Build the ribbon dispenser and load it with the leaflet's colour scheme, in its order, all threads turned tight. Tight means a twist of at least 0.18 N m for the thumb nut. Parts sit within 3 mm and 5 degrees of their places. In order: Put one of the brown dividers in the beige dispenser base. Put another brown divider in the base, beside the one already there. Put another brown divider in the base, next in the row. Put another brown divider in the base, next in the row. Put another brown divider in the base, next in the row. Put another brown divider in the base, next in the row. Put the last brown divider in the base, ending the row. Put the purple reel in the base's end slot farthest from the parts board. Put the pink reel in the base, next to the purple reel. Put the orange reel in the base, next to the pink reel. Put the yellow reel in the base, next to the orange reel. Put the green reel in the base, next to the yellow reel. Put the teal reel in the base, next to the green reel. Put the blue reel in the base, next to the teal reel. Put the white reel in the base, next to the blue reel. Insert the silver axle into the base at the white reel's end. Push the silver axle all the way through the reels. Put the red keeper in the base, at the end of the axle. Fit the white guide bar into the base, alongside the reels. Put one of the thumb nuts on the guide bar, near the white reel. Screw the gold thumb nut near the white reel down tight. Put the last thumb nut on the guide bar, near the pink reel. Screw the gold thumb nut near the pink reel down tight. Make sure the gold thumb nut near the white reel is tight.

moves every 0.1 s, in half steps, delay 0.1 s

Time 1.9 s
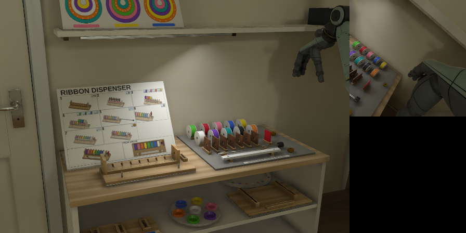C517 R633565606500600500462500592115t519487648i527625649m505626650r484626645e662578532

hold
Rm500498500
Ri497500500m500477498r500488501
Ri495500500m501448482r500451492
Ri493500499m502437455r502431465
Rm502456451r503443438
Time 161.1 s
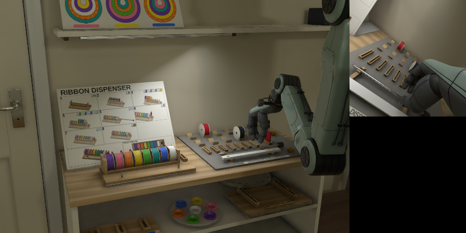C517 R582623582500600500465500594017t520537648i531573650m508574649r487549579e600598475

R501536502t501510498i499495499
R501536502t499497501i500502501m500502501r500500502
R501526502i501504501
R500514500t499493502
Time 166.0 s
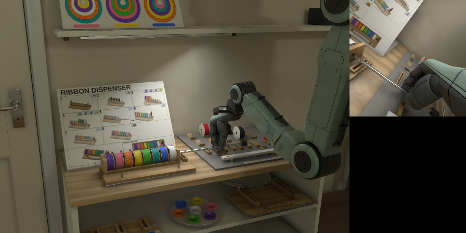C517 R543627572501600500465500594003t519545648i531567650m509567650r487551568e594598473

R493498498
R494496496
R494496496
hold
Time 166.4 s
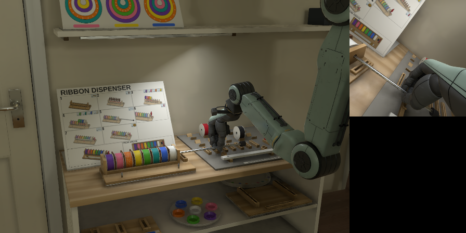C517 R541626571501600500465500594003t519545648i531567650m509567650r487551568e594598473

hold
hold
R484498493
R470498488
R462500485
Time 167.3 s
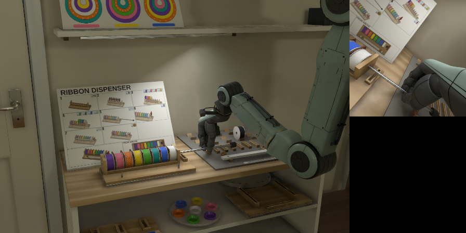C517 R529626567501600501465500594003t519545648i531567650m509567650r487551568e590597474

R454500481
R454498481
R454498481
R453500484t501513496r500501500
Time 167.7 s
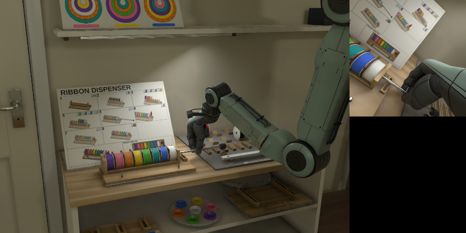C517 R520626563502600500465500594003t519545648i531567650m509567650r487551568e588597475

R453498484
R462498485
R474500489
R485500495
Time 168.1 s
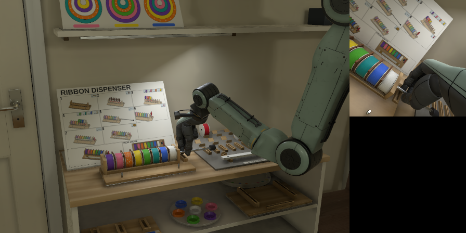C517 R509626559502600501465500594003t519545648i531566650m509567650r487552568e583596477

R496498500
hold
hold
Rt501510497i499495498m499495497
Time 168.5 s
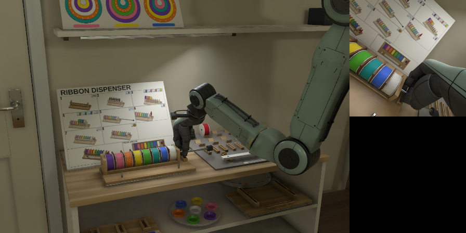C517 R508626559501600500465500594003t519545648i531566650m509567650r487552568e583596477

Rt500503499i500498499m500498499
Rt500499500i500501500m500501500
hold
Ri500501500m500501500
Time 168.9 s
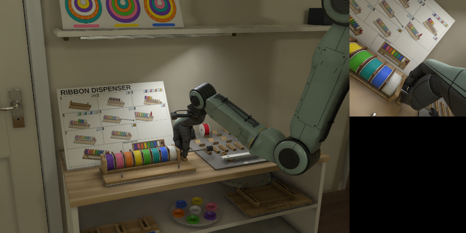C517 R508626559501600500465500594006t519543649i531568650m509568650r487552568e583596477

Rt500499500i500501500m500501500
Rt500497500i500503500m500503500
Rt500495500i500505500m500505500r500499503
Rt500497500r500499506
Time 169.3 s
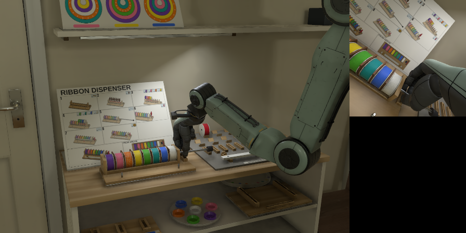C517 R508626559501600500465500594010t519541649i531570650m509571650r487552568e583596477

Rr500499506
Rr500499506
R507492502r500498505
R517482506r500498505
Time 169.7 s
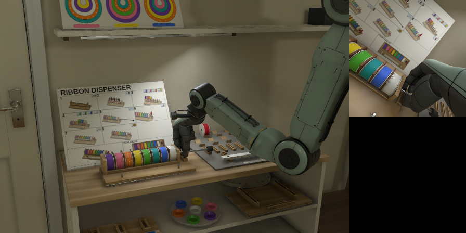C517 R508626559501600500465500594016t519539649i531573650m509574650r487550576e583596477

R542470514
R566462522
R587472524
R597488525498500501500
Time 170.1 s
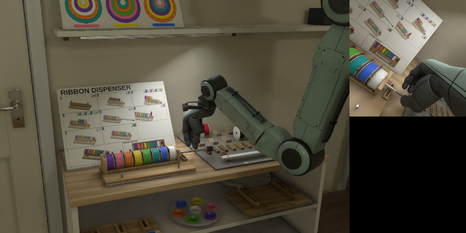C517 R519619562501600501465500594016t519539649i531573650m509574650r487548580e585596477

R601498523
R596504521500500500500
R573516517
R547528510
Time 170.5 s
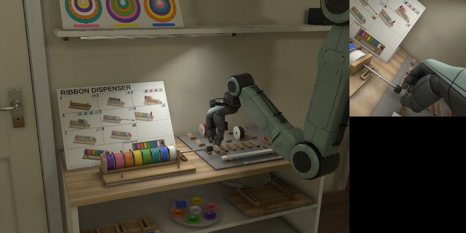C517 R542620568500600500464500593016t519539649i531573650m509574650r487548580e595598472

R516532502
R490528495
R472516489
R465506486
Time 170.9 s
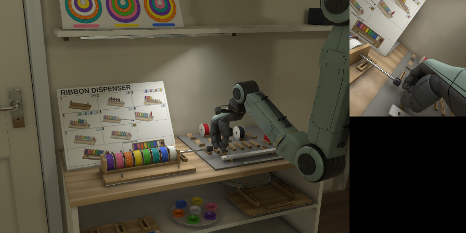C517 R542625567500600500465500594016t519539649i531573650m509574650r487548580e596598470

R457500482
R450500481
R445500480
R447500480
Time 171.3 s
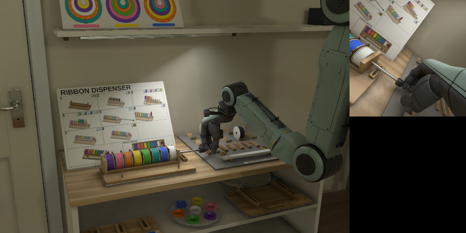C517 R533626563501600500465500594016t519539649i531573650m509574650r487548580e594598470

R447500480
R448500482
R450498481
R452500482
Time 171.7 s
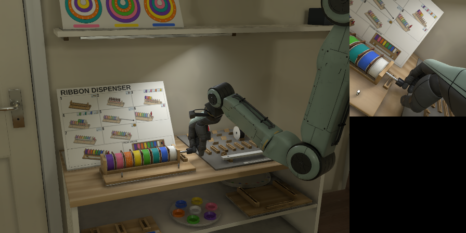C517 R520625559501600500465500594016t519539649i531573650m509574650r487548580e589598473

R465500486
R477498492
R485500495
R490500495
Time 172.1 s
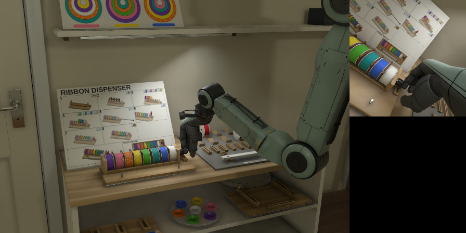C517 R514625556501600500465500594016t519539649i531573650m509574650r487548580e587597474

R503492501
R515482505
R517462506
R512446504
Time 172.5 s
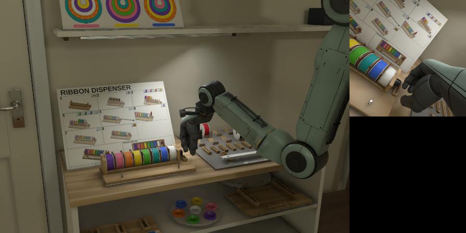C517 R515623557500600500465500594016t519539649i531573650m509574650r487548580e587597474

R508450503
R503466503
R501484502
hold
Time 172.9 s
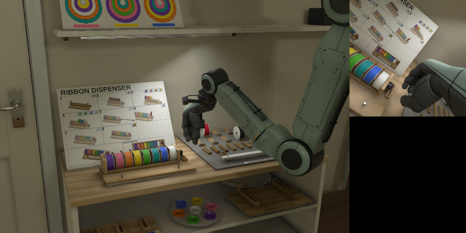C517 R516613557500600500465500594016t519539649i531573650m509574650r487548580e585596477

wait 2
Rt500494501i500508502m499496497
Rt500479503i498525504m498483483
Rt500463502i495537502m498479462
Rt501461499i492539497m500487453
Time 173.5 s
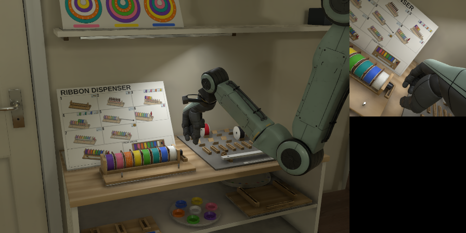C517 R516613557500600500465500594033t519525651i530592654m507561637r487548580e585596477

Rt500470496i493526495m501498463
Rt500484496i494512496m501500481
Rt500493498m501499492
hold
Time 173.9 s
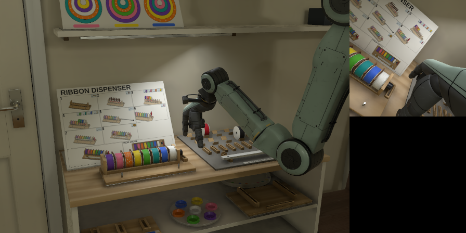C517 R516613557500600500465500594081t519489648i521624649m507553592r487548580e585596477

Rt500504501i499495501
R510500505t500508501i499491501
R525500514t500510501i500489501
R547500527t500510500i500490500
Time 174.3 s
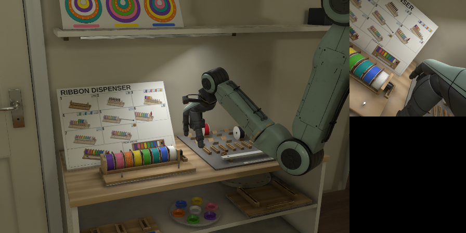C517 R517613558500600500465500594074t519492649i519619650m508552590r487548580e585596477

R570502542t500510500i500490500
R581504550t500510500i500490500
R584504551t500510500i500490500
R586504550t500511500i500490500
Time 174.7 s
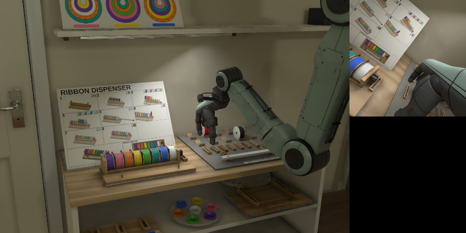C517 R534614568500600500464500593052t520507649i520603650m508552590r487548580e590597478

R587504552t500510500i500490500
R587504552t500510500i500495500
R587502552t500508500i500495500
R587502552t500502500i500495500
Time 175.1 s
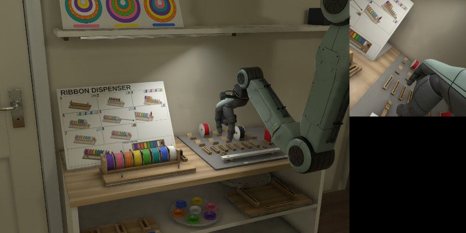C517 R553615579500600500464500593034t519520649i520593650m508552590r487548580e594597481

R586504550t500503500i500496500
R584504551i500497500
R584502551t500499500i499500500
R586504550t500500499i500501500
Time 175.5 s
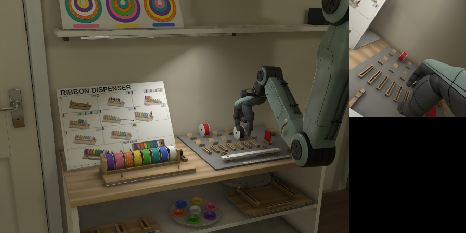C517 R570615589500600500464500593029t519523649i520589650m508552590r487548580e597596486

R587504552t500501500i500500501
R581502548i500499500
R570502542i500499500
R553502531
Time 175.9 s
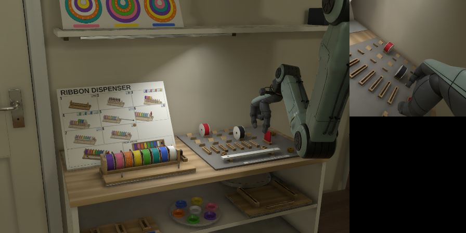C517 R591616602500600500464500593028t520523649i520589650m508552590r487548580e603592497

R533500519
R516500509
hold
hold
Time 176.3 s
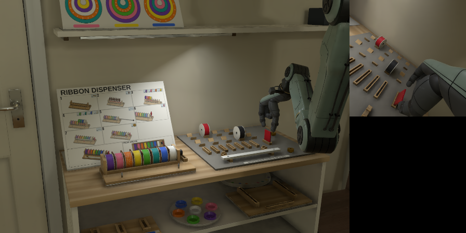C517 R597617605500600500465500594028t520524649i520589650m508552590r487548580e605591499

R500500500500500500500
hold
R500502500
R499510503
